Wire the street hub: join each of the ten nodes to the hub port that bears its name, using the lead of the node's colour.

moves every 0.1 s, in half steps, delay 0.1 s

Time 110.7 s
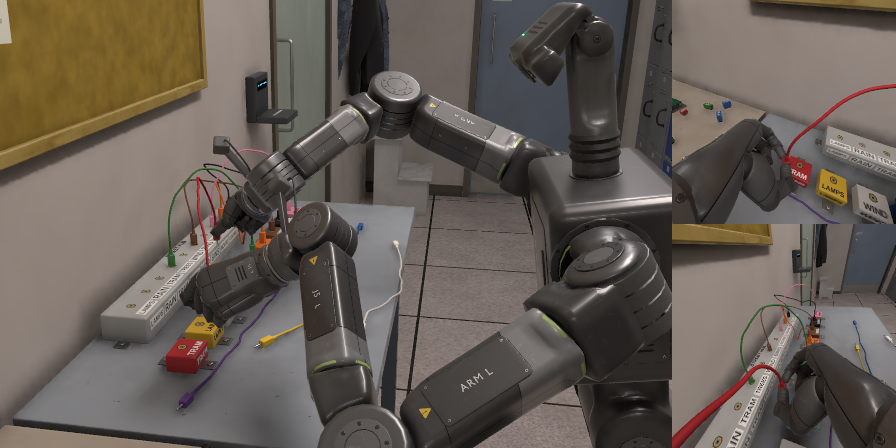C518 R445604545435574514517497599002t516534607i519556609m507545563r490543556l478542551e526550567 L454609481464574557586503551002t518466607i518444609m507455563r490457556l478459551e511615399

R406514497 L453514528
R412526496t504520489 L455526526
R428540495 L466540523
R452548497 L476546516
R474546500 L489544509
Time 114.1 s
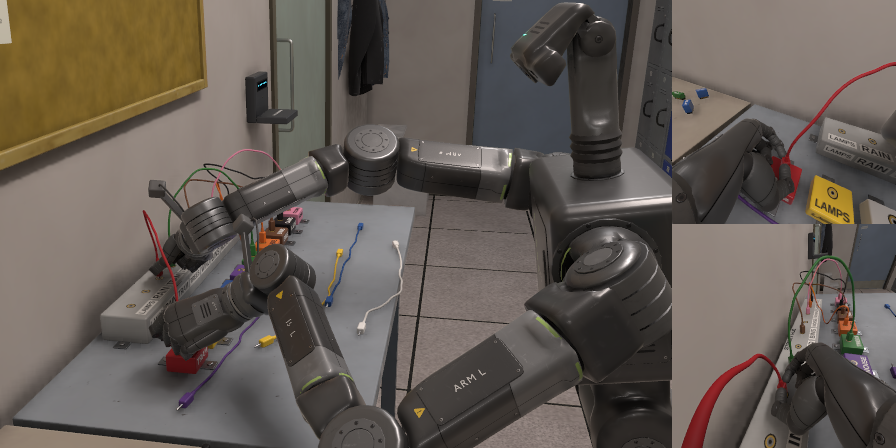C518 R420622544434574514517497598004t519532607i518557608m507545563r490543556l478542551e516571547 L441627488464574557586503551002t516466607i519443609m507455563r490457556l478459551e511620406

R498470500494500499500t500497501i499502500 L501470508502500496500t500503501i500497500
R500474500t500497500i499504500m500500501 L501476506500500496500t501505501i499494500m500501504r500501504l500500502
Rt499500499i499505499m500499505r500499502l500500503 Lt501502500i499496500m500502507l500501503
Rt499501499m500499506r500498506l501498505 L502498502t501499499i499498499m500502508r500502507l501502506
Rt499502499m499500506r500498504l501497506 Lm500500506
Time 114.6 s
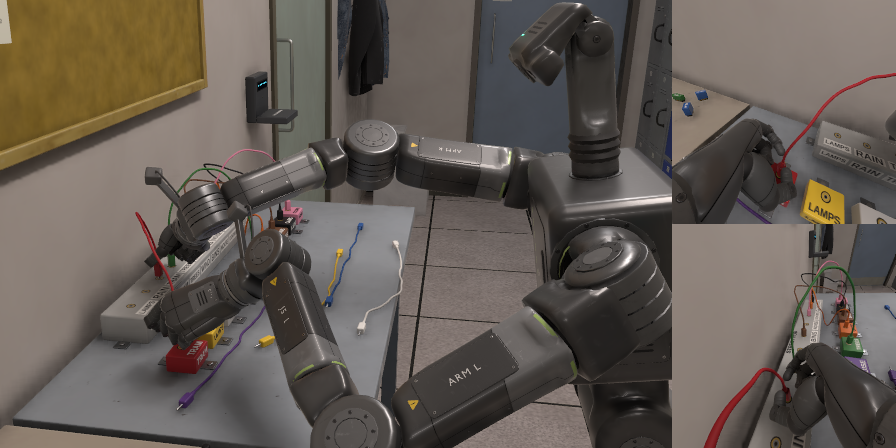C518 R419618544434574512517500598010t519529607i518562608m507545564r490543556l478542551e516569547 L441623490466575557586500551010t517472607i518437609m507456567r490458559l478459553e509618408

Rm499500506r500498506l500499503 Lm500499504r500499503l500500503
Rm500499505r500499505l500500502 Lr500500502l500500502
Rm500500502l500500502 Lm499500502r500500502l500500502
R506498503i500499500m500500502 Lr500501503
Rr500500501 Lr500501501
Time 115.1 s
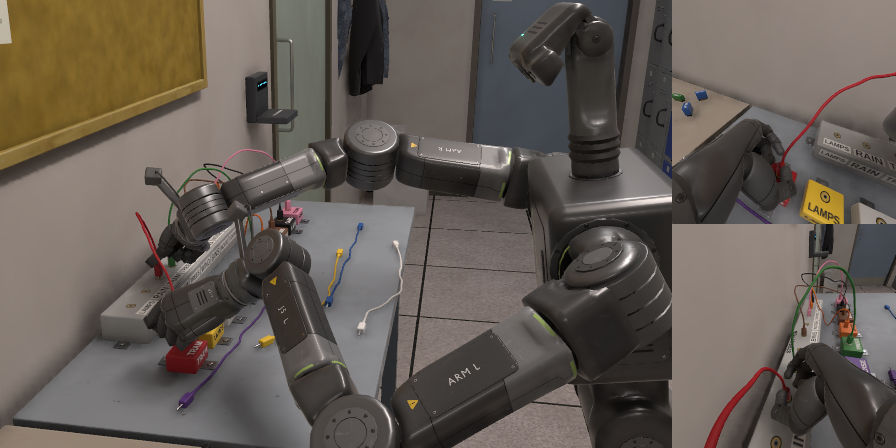C518 R419618544434574512517500599008t518530606i518564607m506544573r490540565l478540557e516569547 L441623490466575557586500551008t517469606i518437608m506456573r490459564l478461558e509618409

Rl501500501 Lr500501501
R502498500
hold
hold
R500500500t500505500i501495500 Lt500495500i500505500
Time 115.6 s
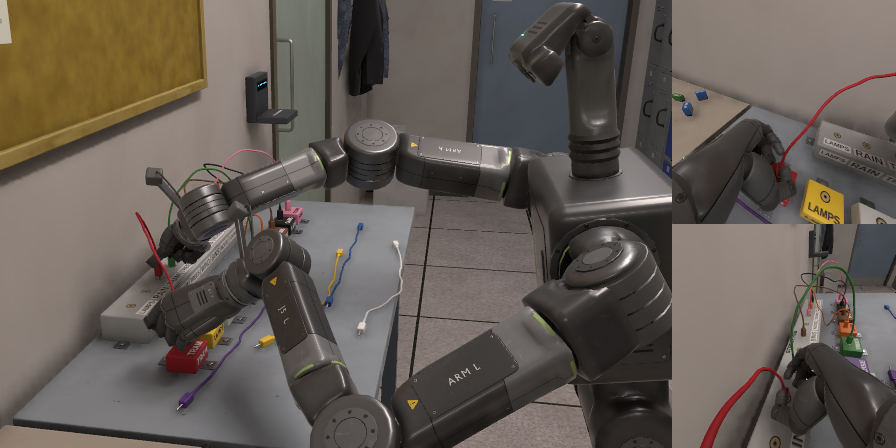C518 R420618544434574512517500598008t518530606i518563608m506544574r490540566l479540559e516569547 L441623490466575557586500551008t517469606i518437608m506457574r490460566l478461559e509618409

R500500502 L504500500
R500502502 L504502500i500505500
R502502500i500497500 L502502500
R502508500 L500506502t500499500
R502512500t500501500 L500512500t500499500
